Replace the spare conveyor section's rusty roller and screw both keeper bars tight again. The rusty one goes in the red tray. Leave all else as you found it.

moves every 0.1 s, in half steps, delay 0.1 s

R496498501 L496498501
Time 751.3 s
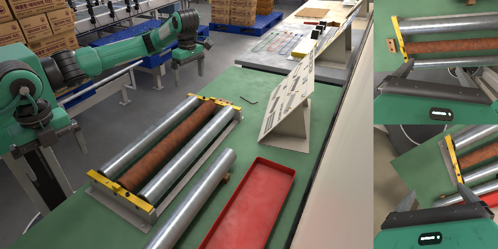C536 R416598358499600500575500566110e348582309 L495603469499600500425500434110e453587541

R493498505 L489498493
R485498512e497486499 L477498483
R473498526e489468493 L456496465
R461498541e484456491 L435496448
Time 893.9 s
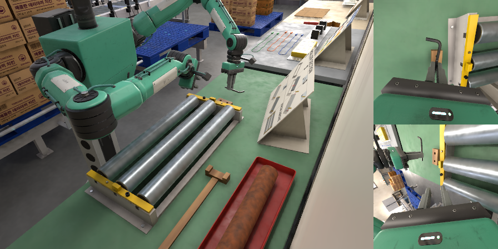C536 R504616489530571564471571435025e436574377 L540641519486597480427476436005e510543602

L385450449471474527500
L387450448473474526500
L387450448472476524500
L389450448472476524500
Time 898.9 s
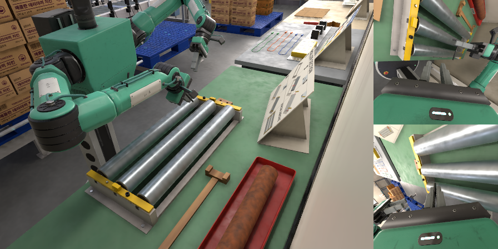C536 R493624466532579553451561438005e417573366 L501611516470571436470429436023e490553638

R437502380484530522500e402482468 L545506599
R435502381484530522500e404488474 L535506581
R435500381484530522500e406492480 L524504555
R435500381484528520500e408498485 L512502530
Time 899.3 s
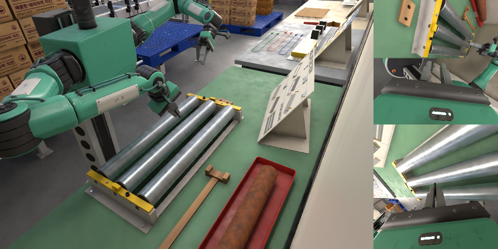C536 R480624442529588538430546446005e396569358 L510613536470570435471429436023e479568651

R435500381484530520500e412502490 L504500511
R435500381484530522500e417508493
R435500381484530522500e423510497
R433500381484530522500e426512500
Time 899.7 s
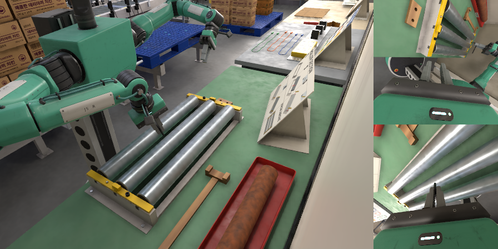C536 R467624417522595523414530459005e376570356 L512613540470571436470429436023e477571653

R433498381484532522500e431514503
R434498383484530520500e436512505
R434500383484530520500
R440514396486526520500
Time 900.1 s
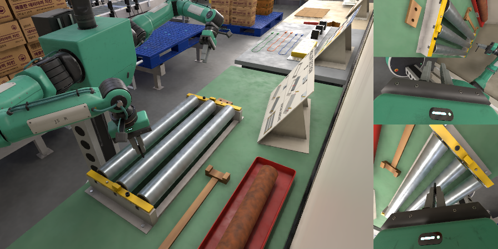C536 R453625393511599509404513477005e360573356 L512613540470571436470429436023e477570653

R453542421489520517500
R470558451491514510500
R486552479495506504500
R496532495
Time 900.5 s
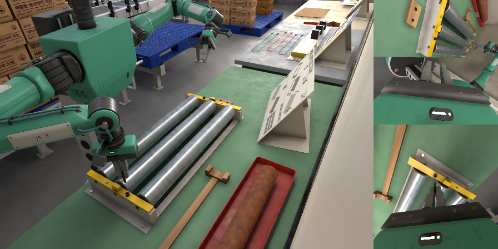C536 R443632376501600501400501491005e352577357 L512613540470571436470429436023e478570653

hold
R498500501
hold
R498498501
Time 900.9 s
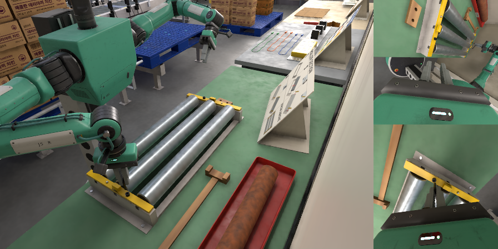C536 R443636375500600500400500491005e352578357 L512613540470571436470429436023e478570653

hold
hold
R501498502 L499498503
hold
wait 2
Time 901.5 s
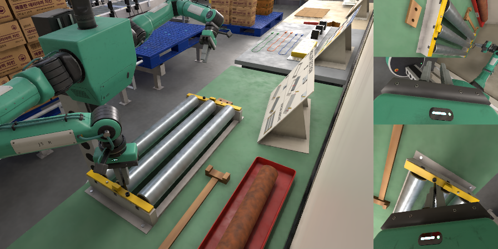C536 R443636376500600500400500491005e352578357 L512613540470571436470429436023e477570653

R500506494
R500514487
R499514492
R497510499
R498506505
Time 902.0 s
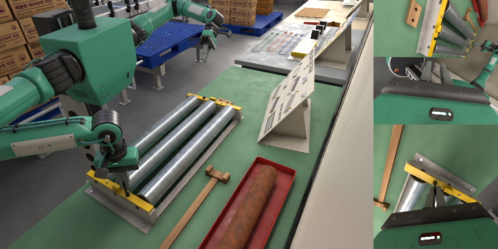C536 R443639374500600500400500491005e353578357 L512613540470571436470429436023e477570653

R499504504
R499504503
R499506503
R499506503
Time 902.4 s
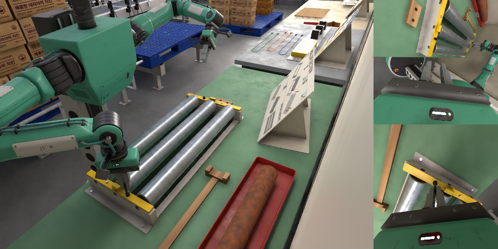C536 R443640374500600500400500491005e353578357 L512613540470571436470429436023e477570653

R498506501
hold
R498500501
hold
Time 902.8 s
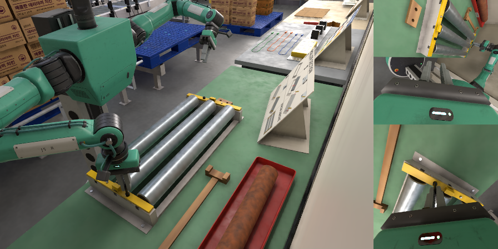C536 R443642374500600500400500491005e353579357 L512613540470571436470429436023e477570653

hold
R500500500500516500500
R500500500500534500500
R502500499500542500500
R502500499500542500500e508494499
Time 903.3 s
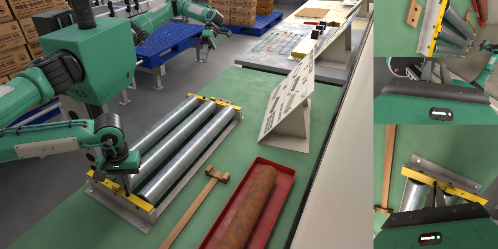C536 R444642374500600500400500506005e353579357 L512613540470571436470429436023e477570653

R502500499500542500500
R502500499498544501500
R502500499498544501500
R502500499499544503500
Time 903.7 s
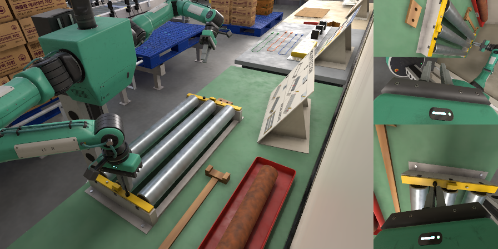C536 R444642374501600501406500534006e354578357 L512613540470571436470429436023e478570653

R502500499499546503500
R501500497500544500500
R501500497500530500500
hold
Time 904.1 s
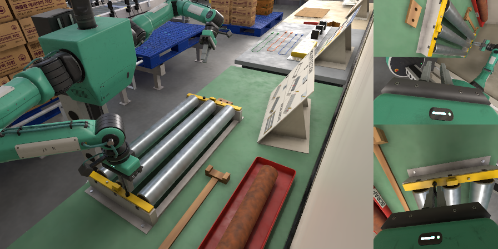C536 R445642374501600500419500558008e354578357 L512613540470571436470429436023e478570653

hold
R498500501501490502500
R496500501501472502500
R496500501501464502500
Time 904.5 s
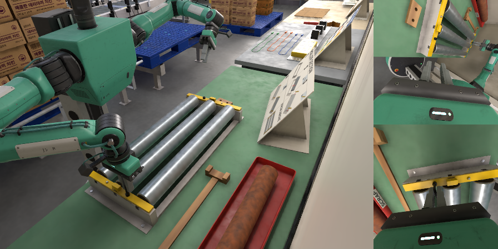C536 R445642374500600500416500554006e354578357 L512613540470571436470429436023e478570653

R494498502500466500500e503494501
R496484501500478500500
R498464505500490500500
R503442516500492500500
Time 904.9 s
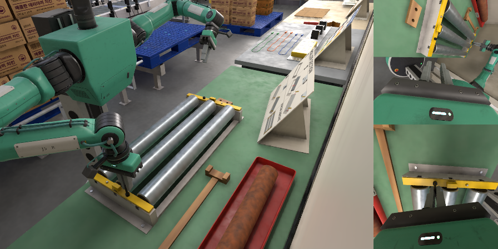C536 R445640374500600501407500536005e354578357 L512613540470571436470429436023e477570653

R514432533500484500500
R530448568500470500500
R544472597500458500500e580464493
R553490615500450500500
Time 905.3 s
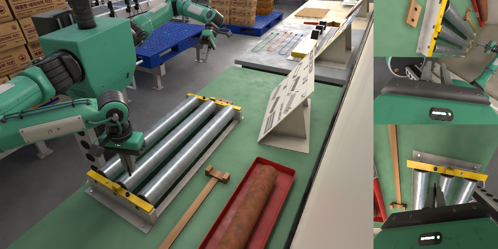C536 R449629384500600500402500521005e359574356 L512613540470571436470429436023e477570653

R553494617500448500500
R552496619500446500500
R552496618502446499500e623466519
R552496619502446499500
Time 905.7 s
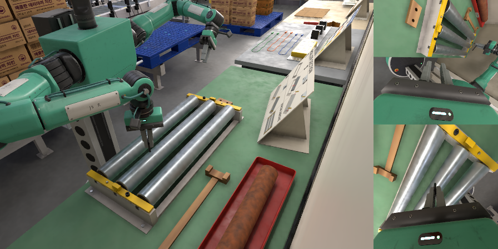C536 R461627409499600499402499482005e382567356 L512613540470571436470429436023e477570653

R554494619502448499500
R554496619502448499500
R553496617502446499500e625482554
R553496615502446499500
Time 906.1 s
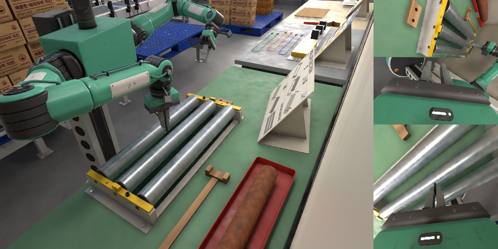C536 R473627434499600500415499447005e409562364 L512613540470571436470429436023e477571653

R553494617502448499500
R552494618502448499500e612496579
R553496617501446497500e604494585
R553496615501446497500
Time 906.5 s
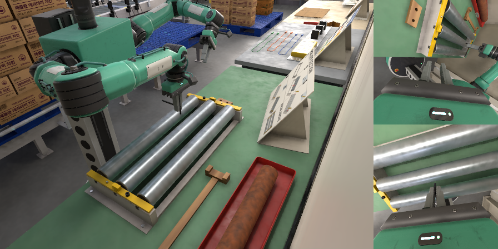C536 R484626458499600500442499418005e434560379 L513613540470571436470429436023e477571653

R553496615502448499500
R553494615502448499500e584510602
R553494615501448497500e575508605
R555494616501446497500e568510610
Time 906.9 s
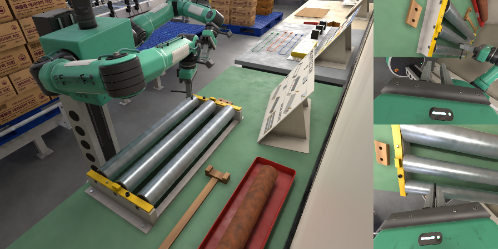C536 R496625483499600500477499403005e453560399 L513613540470571436470429436023e477571653

R552500613501448497500e560514611
R542526591501458497500
R531550563501470497500
R517554530
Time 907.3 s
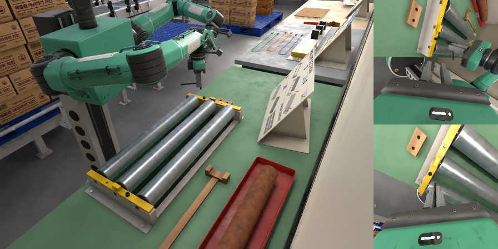C536 R506629505499600500511500401005e465563420 L513613541470571436470429436023e477571653

R505544507500496500500
R499524498
hold
hold
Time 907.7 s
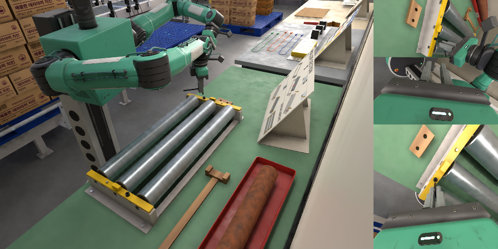C536 R508637507499600500516500401005e468570425 L512613540470571436470429436023e478570653

hold
hold
hold
R496498495
hold
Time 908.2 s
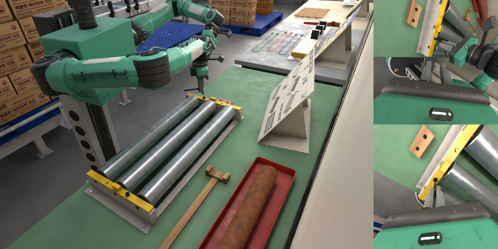C536 R508637507499600500515500401005e468570425 L512613540470571436470429436023e477571653

hold
R495498498
hold
R497498499
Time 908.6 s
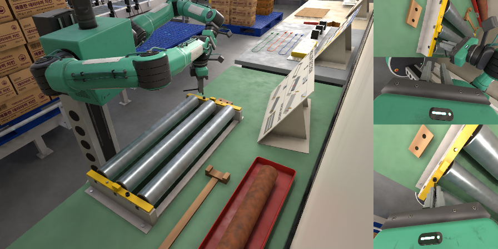C536 R507637507499600500515500401005e468570425 L512613541470571436470429436023e477571653

R502500499501498497500
R511506500501494497500
R513512500501494497500
R504512499
